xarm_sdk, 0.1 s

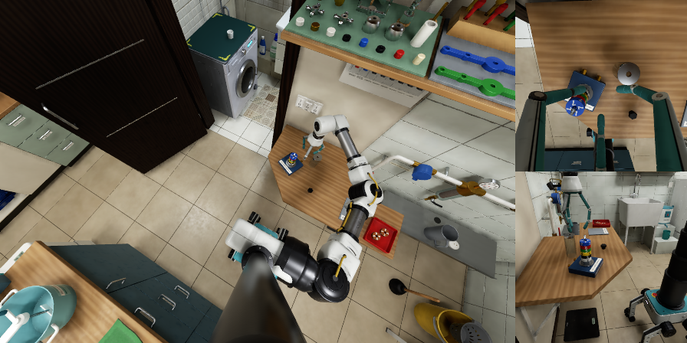R 625 -5 968, 0 0 -100, -53 -85 0, 69, tips 0 -41 200, 36 20 200, -35 20 199. Base. Camera 29 23 1964, 31 18 -93, 48 -88 0
arm.set_servo_cartesian([625.4, -4.9, 968.2, -179.9, 0.2, -32.1])
arm.set_gripper_position(336)
arm.move_thumb(0.0, -41.2, 199.5)
arm.move_index(35.6, 20.3, 199.6)
arm.move_middle(-35.2, 20.2, 199.0)
base.move(0.0, 0.0, 0.0)

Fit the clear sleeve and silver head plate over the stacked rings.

arm.set_servo_cartesian([657.9, -63.2, 950.9, -179.9, 0.1, -32.1])
arm.set_gripper_position(339)
arm.move_thumb(0.0, -41.8, 199.6)
arm.move_index(36.0, 20.4, 199.6)
arm.move_middle(-35.6, 20.3, 199.1)
